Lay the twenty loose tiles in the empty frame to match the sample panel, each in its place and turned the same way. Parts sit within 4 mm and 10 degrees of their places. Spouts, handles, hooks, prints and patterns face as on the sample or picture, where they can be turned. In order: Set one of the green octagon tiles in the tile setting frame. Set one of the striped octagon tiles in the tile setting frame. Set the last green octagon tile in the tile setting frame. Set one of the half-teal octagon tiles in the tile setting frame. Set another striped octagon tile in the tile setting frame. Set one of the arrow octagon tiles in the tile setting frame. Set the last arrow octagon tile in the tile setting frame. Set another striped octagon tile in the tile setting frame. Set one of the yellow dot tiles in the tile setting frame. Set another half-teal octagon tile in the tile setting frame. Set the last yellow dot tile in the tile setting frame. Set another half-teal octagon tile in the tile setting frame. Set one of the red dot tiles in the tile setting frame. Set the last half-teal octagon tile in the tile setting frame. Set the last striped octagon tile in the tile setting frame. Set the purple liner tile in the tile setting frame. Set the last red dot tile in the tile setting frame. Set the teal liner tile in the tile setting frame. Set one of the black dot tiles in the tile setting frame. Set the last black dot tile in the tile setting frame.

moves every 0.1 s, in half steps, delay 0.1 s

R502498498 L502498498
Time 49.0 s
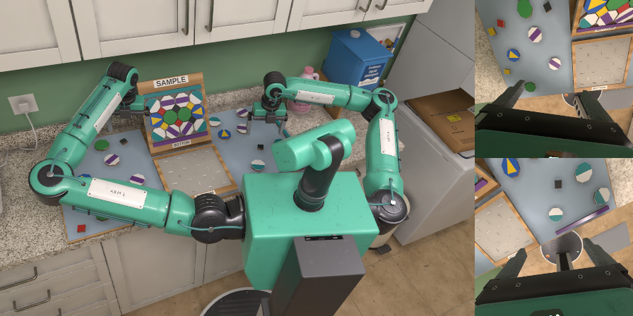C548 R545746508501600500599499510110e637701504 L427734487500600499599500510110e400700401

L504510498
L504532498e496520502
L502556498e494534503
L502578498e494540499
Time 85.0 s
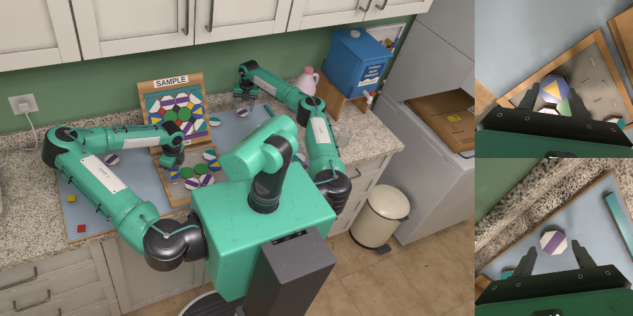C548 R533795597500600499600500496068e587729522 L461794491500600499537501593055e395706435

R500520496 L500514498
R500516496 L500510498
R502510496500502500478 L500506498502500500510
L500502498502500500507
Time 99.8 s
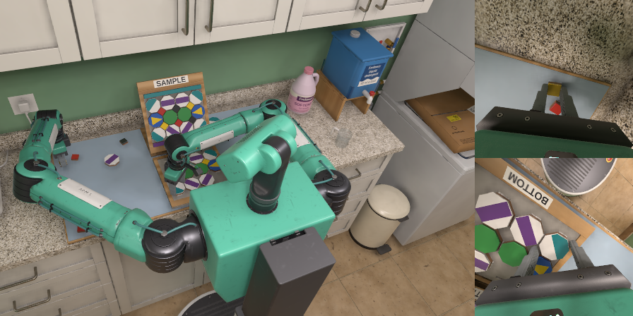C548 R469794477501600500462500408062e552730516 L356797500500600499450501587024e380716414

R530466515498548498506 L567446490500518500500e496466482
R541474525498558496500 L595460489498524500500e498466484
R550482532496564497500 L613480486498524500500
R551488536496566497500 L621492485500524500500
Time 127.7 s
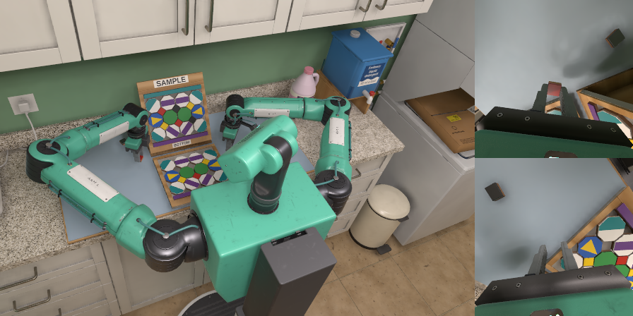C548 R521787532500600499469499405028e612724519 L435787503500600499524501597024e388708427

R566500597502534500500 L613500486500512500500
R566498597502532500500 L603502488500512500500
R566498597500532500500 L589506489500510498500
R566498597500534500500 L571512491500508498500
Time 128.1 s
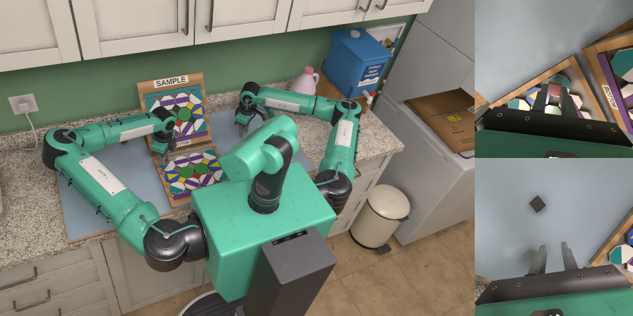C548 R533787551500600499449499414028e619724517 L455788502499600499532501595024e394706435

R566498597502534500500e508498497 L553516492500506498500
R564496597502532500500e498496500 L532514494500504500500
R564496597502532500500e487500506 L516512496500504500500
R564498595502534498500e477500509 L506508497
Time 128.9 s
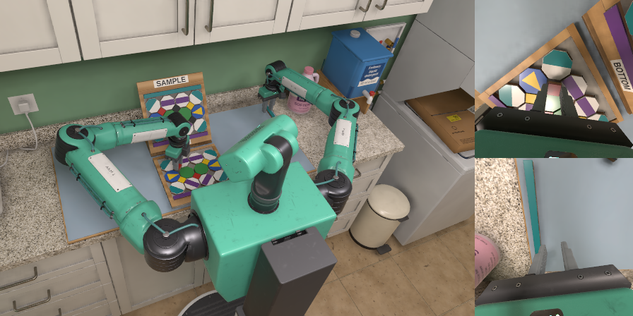C548 R563789595500600499413499451028e615725518 L466792501500600499536501593024e400709442

R527518541502516500500
R513520525502510498500
R505516509502506498500
R500508500
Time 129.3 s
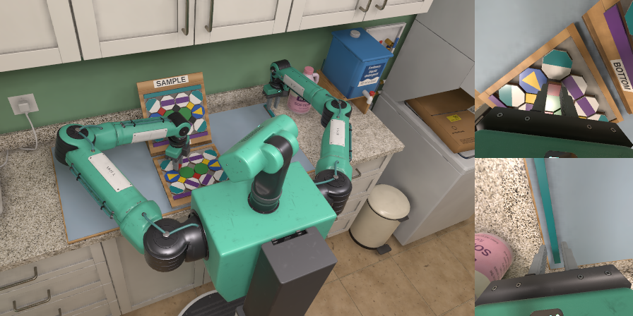C548 R567793601500600499409500459028e610727519 L466792501500600499536501593024e400709442

hold
hold
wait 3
R498494496 L498500496
R495494495 L495500495
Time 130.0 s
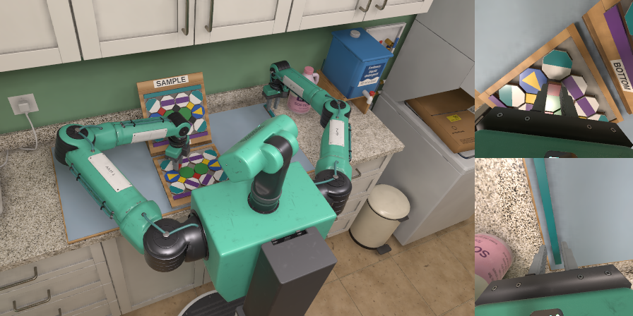C548 R567794602500600499409500459028e610727519 L466792501500600499536501593024e400709442

hold
hold
hold
R500508496500502500500 L500504498
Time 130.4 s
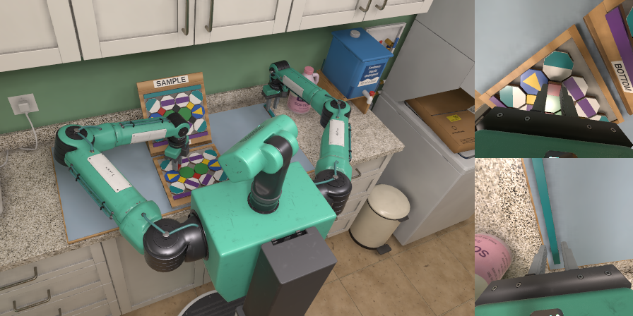C548 R566793601500600499409500459028e610727519 L465792500500600499536501593024e399709441

R500518496 L498508498
R500522496 L498510498
R500520496 L500510498e505502505
R500514496 L500508496
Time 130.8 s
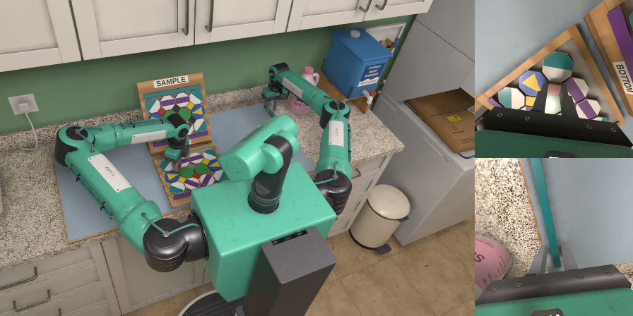C548 R566797601500600499409500460028e610729519 L465794500500600499536501593024e399710441

R500508496500500500480 L500504498502500500510
R498504496 L500502498502500500505
hold
hold
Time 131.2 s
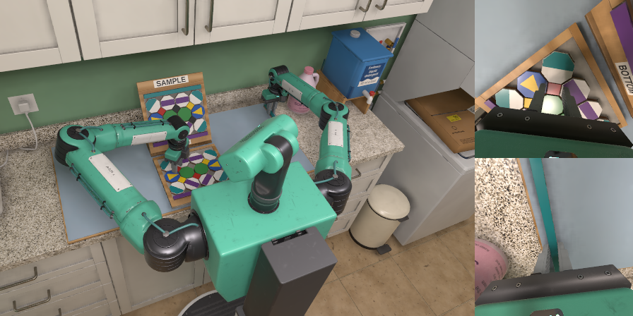C548 R567799601500600499409500460015e609730519 L465795500500600499536501593029e400710442

R498496496 L498496498
R498478496 L498484498500502500500
R495456493500504500500 L496470497500508500500
R481436472500518500500 L485468494500526500500
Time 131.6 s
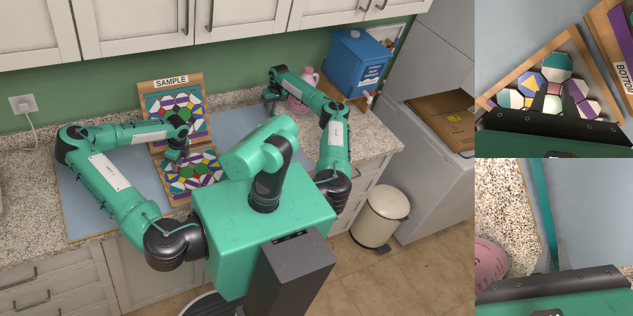C548 R566797601500600499408500460015e609729519 L465793501499600499538501593029e400709441

R461434446500534500500 L471474493500542500508
R438450423500544500500 L457480493500554500500
R423476409500548500500 L449486496500560500500e479498474
R414492404500548500500 L446492500500560500500e479500474
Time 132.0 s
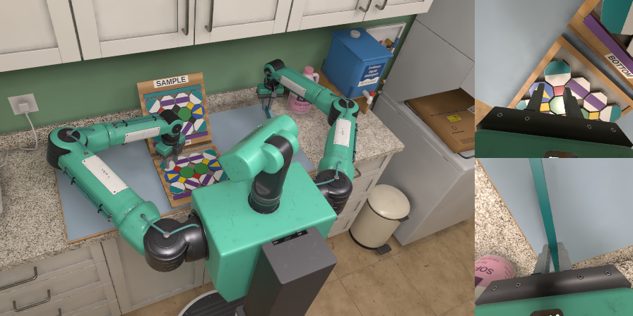C548 R554786586500600500401500490015e617723517 L456788500500600499570501571037e394707435

R412498404498550500500 L444494503500560500500e479506474
R408498406498550500500 L442496503500562500500e481506476
R406498407498550500500 L440498505500562500500
R406498409498550500500 L437498512500562500500
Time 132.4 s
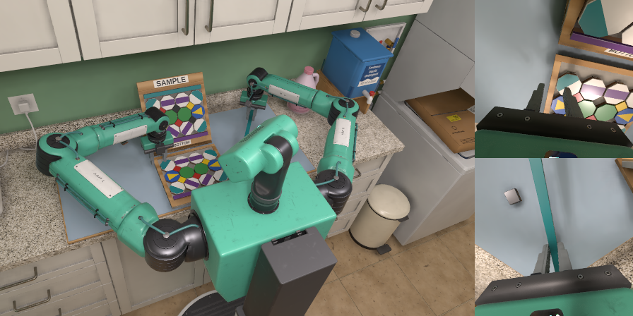C548 R537786569501600500403501523015e616723518 L446788501500600499593500537037e391708431

R405498411498550500500e447498514 L436498518500562500500e493510493
R403498415498550500500e439498513 L436498524500562500500
R403498417500550500500e431500514 L433498530502562502500
R402498419500550500500 L432500540502562502500
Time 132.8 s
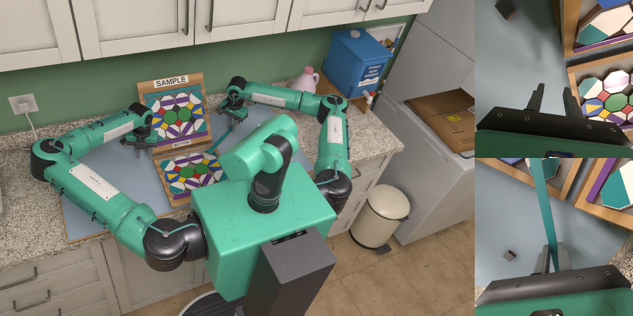C548 R516785550501600500418501557015e606723520 L431787506500600499600499492037e388709427

R402498423500548500500 L432498551500562500500e510516519
R409500430498544502500 L433496566500560500500e523512538
R420510437498540502500 L435500576500558502500e534518550
R436518453500534502500 L445506577500548502500e543524559
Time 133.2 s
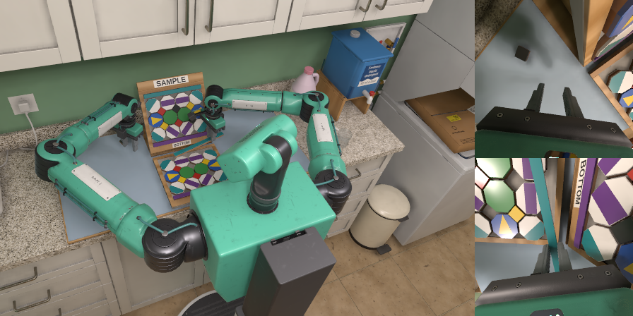C548 R496786534501600500443501582015e589722522 L416788518501600499586499449037e390713430

R452522468500528502500 L456508574502534502500e548524561
R475524479498518500500 L473516560502522502500
R491516489500510500500 L483520544502514502500
R500506496 L491520527
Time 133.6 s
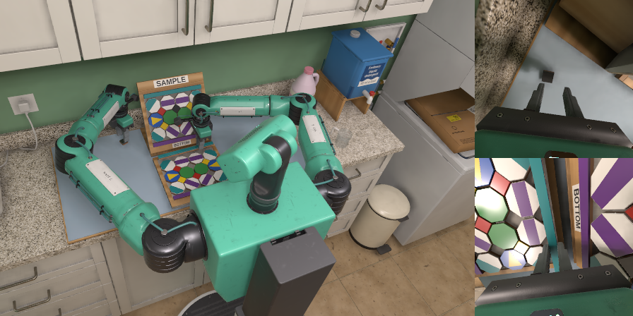C548 R486792529502600500459501591015e578726522 L407791534501600499571499429037e400719443

R502500496 L497514512
R502498498 L500508502
hold
hold
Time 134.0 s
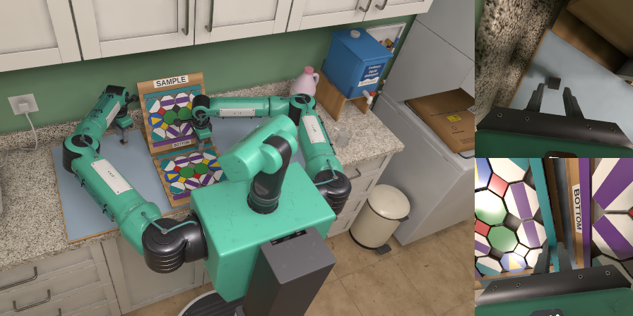C548 R486792528501600500459500591015e578726522 L406794536500600499570499429037e402721444

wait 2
L504496498500502500500
R504498500 L506496497
L506496499500500500500
hold
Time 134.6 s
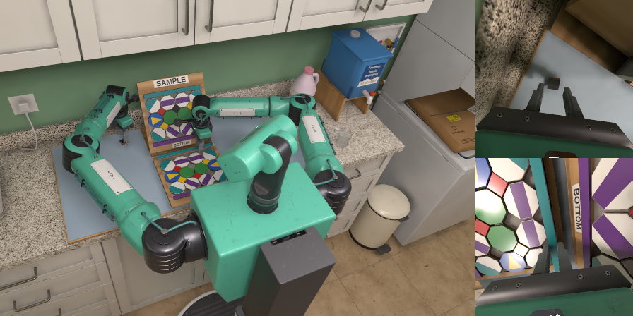C548 R487792529501600500459500591015e578726522 L406793536500600499570499428037e402720445

hold
hold
R502506498 L500508498500498500500
R502512500 L500516498
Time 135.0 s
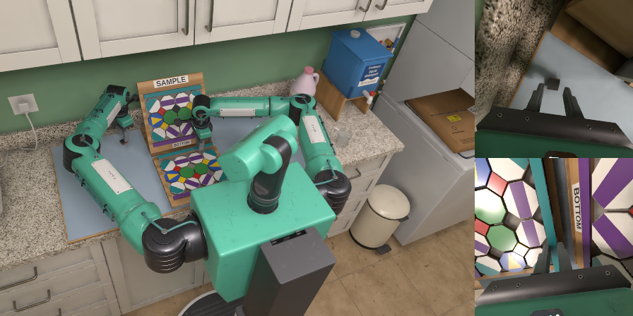C548 R487792529501600500459500591015e578726522 L406794536500600499570499429037e402720445

R502514500 L502520498500498500500
R502514498498500502500 L502518498
R502510498 L502514496
R502506498500500500510 L502508498500500500478
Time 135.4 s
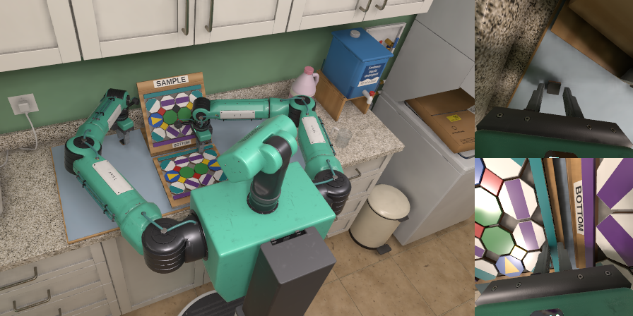C548 R487796529501600499459501591015e579728522 L406799536500600499571499429037e402723445

R502506498500500500504 L500504498
hold
hold
R502494500 L502496498
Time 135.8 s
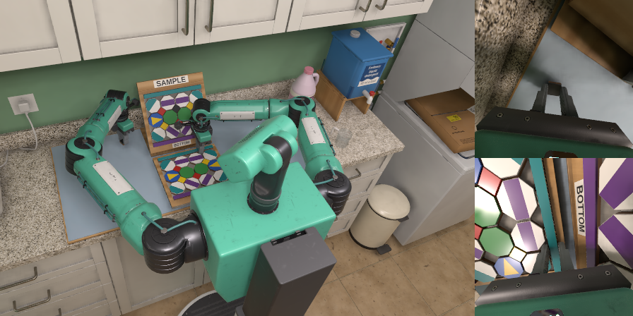C548 R487797529501600499459501591019e578729522 L406799536501600499571499429024e403724445

R504478500502498500500 L502478496
R512460501500492500500 L507458491e496476497
R543454505500476500500 L526444465500498500500
R576460513500462500518 L549446438500496500500
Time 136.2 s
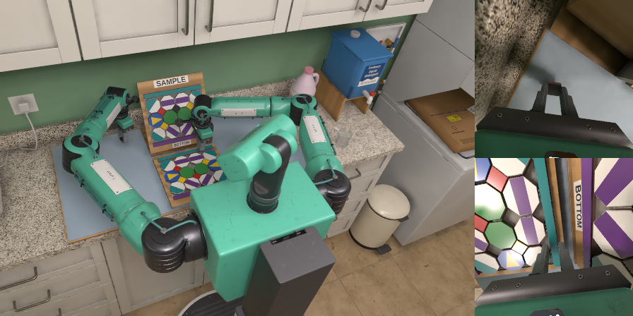C548 R491791530501600500452501587019e583725522 L408792533500600499571499430024e399719442

R603474520500452500500 L571464421500494500500e460466452
R615488522500446500500 L586482415500490500500
R620498524500444500500 L599494420498488500500
R620500524500444500500 L608498427498486498500
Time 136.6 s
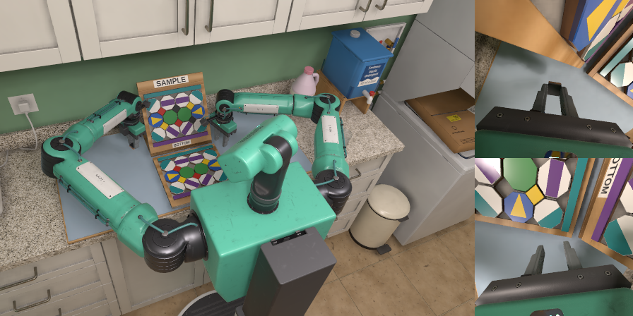C548 R514787534501600500422500562037e606723520 L426787516499600500576500435024e391712432

R620500524500446500500 L614500440500484498500e507488507
R618498524500446500500 L619500451500482498500
R607502521500450498500 L625498465498480500500
R593510517500456498500 L624498479498478500500
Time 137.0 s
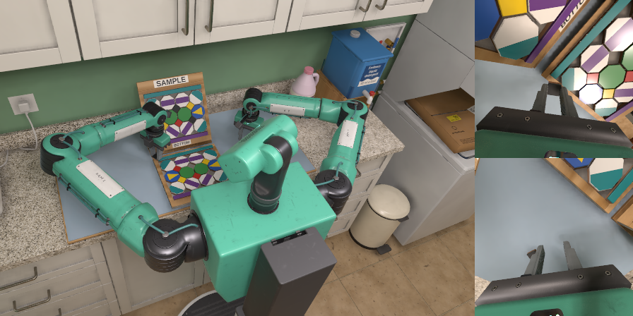C548 R537787539500600500405500531037e624723515 L448787506500600500583500444024e392710433

R572518513500464498500 L616502492500478498500e553498558
R554520510500472500500 L601506500500480498500e553502554
R531518504500480500500 L581510504500484498500e548508547
R512516501500488500500 L561516505502486500500e541510537
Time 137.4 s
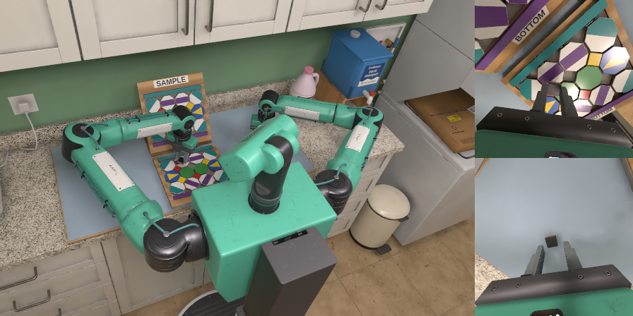C548 R552792542500600499400500505037e637724508 L474789506500600499591500459024e406710447

L537518504502490500500
R500500498 L516514500500494500500
L506508497
hold
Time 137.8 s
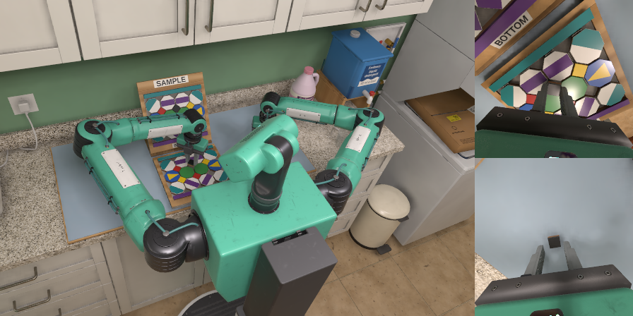C548 R552793542500600499400500503037e638725508 L479792507499600499593500464024e410712451

hold
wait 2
R498498496
R496498497 L496498498
R496498497
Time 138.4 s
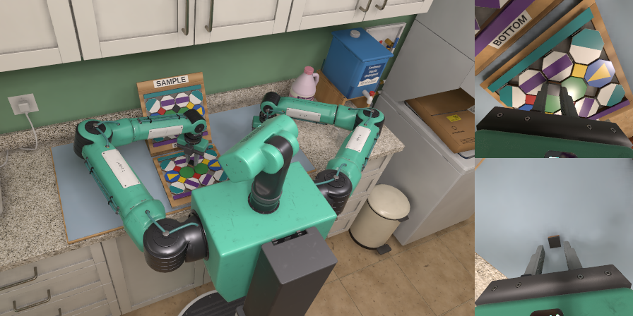C548 R552793542500600499400500503037e637725508 L479792507499600499593500464024e409712451

L496498497
hold
hold
R500508496 L500504498
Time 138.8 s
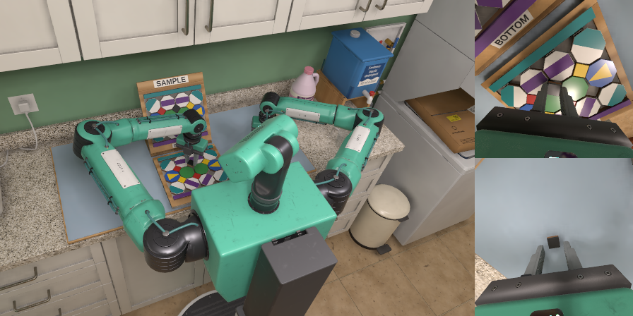C548 R552793542500600499400500503037e637725508 L478792507499600499593500464024e409712451

R500518498 L500510498
R500520498 L500512498
R500518498 L500510498
R500514498 L500506498
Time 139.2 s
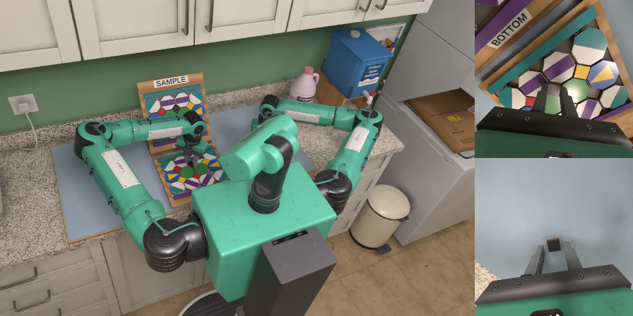C548 R552797542500600499400500503037e637726508 L478794507499600499593500464024e409713451

R500508496502500500478 L500504498502500498510
R498502496 L500502498502500498505
hold
hold
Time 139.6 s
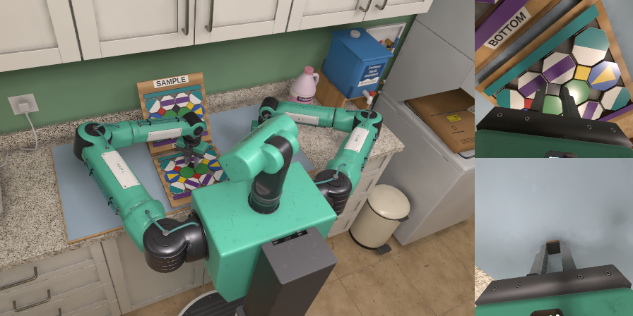C548 R552799542500600500400500503024e637727508 L479795507500600499593500464029e409714451

R500496498 L498494496
R498480496500502500500 L495480495
R493458491500504500500 L489464491
R471446473500508500500e479476513 L464460472
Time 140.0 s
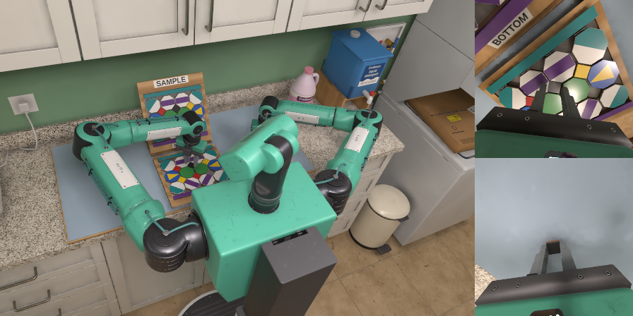C548 R552797542500600500400500504024e637727508 L478793507500600500593500464029e409713450

R444446452500512500500e464478520 L434464452500500500540e447474448
R421462433500514498500e445490531 L410470440500500500540e433480429
R408482422500514498500e432500534 L401476433500500500540e430488418
R404494419500516500500e419504534 L401478431500500500531e430490408
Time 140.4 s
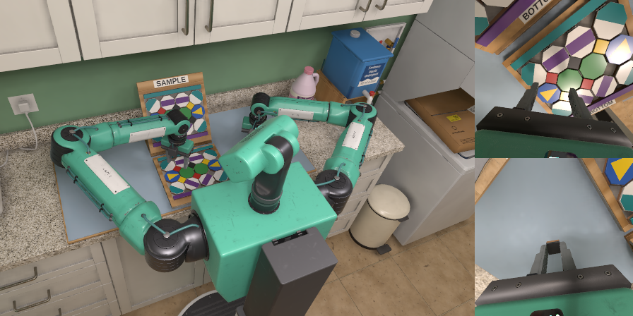C548 R536787529501600500401501514024e627723514 L460785494500600500593500464077e393707434

R406498419500516502500e413504533 L403478433e436492403
R406498419500516502500 L403476433e444494400
R408498420498516500500 L403478433e449496395
R415502426498514500500 L412482438
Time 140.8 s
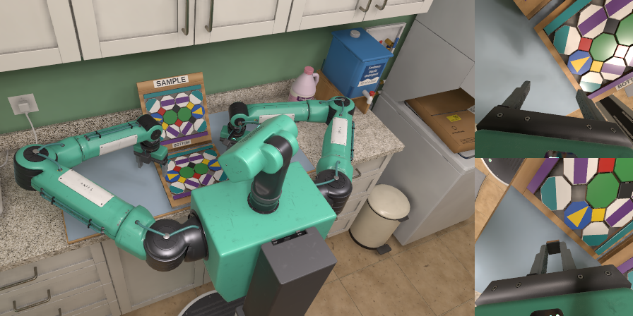C548 R515787512501600500404501527024e607723520 L439780480500600500593500464090e380705411

R426506434500512500500 L423486447
R441510449500512502500 L438490457
R457514463500510502500 L454494465
R475516477 L469496478
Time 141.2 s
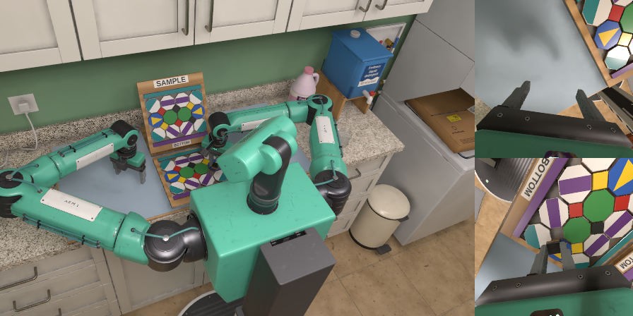C548 R502789501501600500406501534024e594725522 L425779471501600500593499464090e375707397

R488516487500502500500 L482498486
L493498493
R502502498
hold
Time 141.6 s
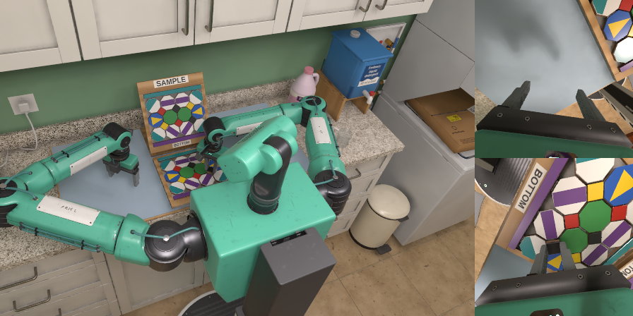C548 R499792499501600500407501536024e588727522 L421779468501600500593499464090e373708390

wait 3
R504498502 L504498500
R506498501 L506498501
hold
hold
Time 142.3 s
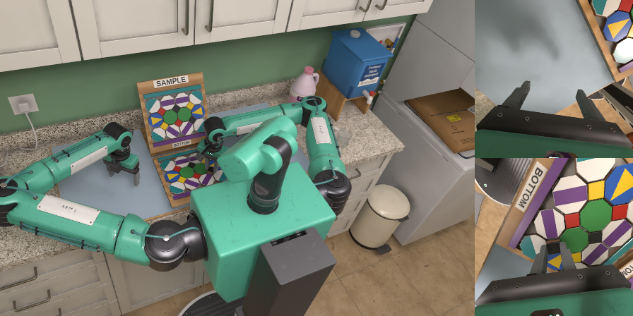C548 R500792499501600500407501536024e589727522 L422778469500600500593499464090e374708391

hold
R502502498
R502506498 L504498498
R502510498
R502510500
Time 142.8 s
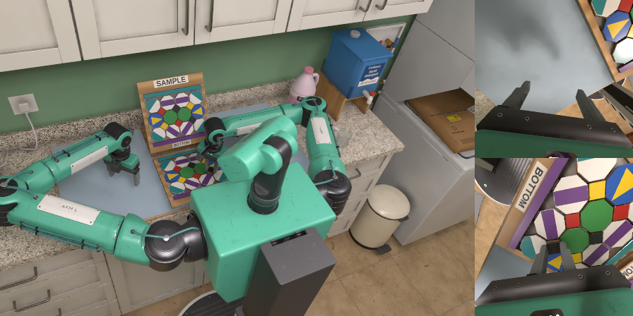C548 R500793499501600500407501536024e589728522 L422779469500600500593499464090e374708391

R502508500
R504506498500502500510
R504504498500502500505
hold
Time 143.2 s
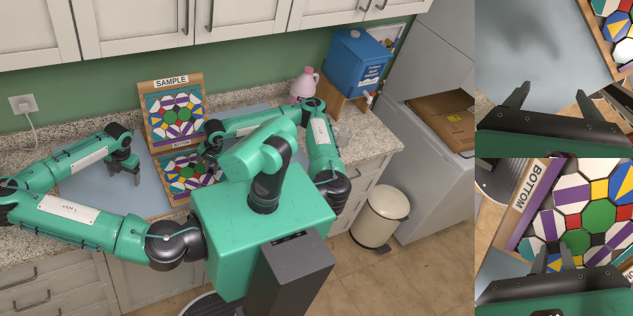C548 R500795499501600500407501536033e589729522 L422779469500600500593499464090e374708391

hold
R502496500
R502480500
R500460502
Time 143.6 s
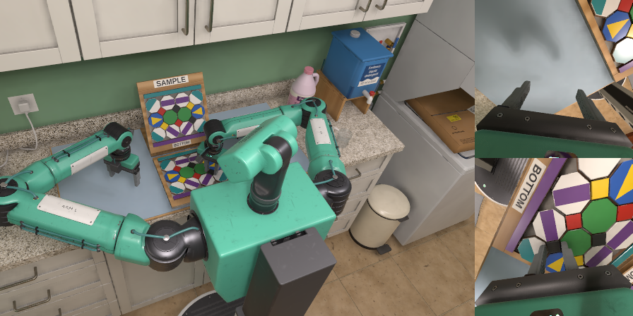C548 R500794499501600500407501537029e589729522 L422779469500600500593499464090e374708391

R493436509e496464502
R488418516500500500540e492452503
R486412518500500500540
R486416516500500500540
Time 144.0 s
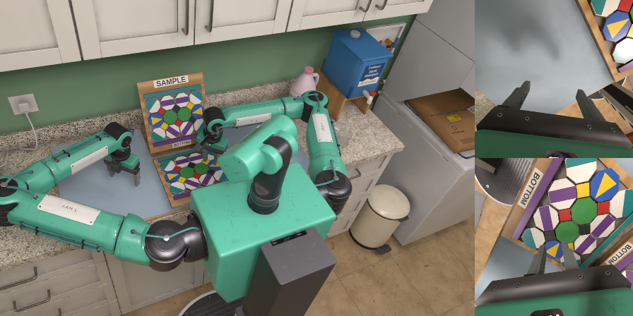C548 R497778502501600500407501537052e588719522 L422779469500600500593499464090e374708391

R490430513500500500538
R491444511
R493464509
R495480509
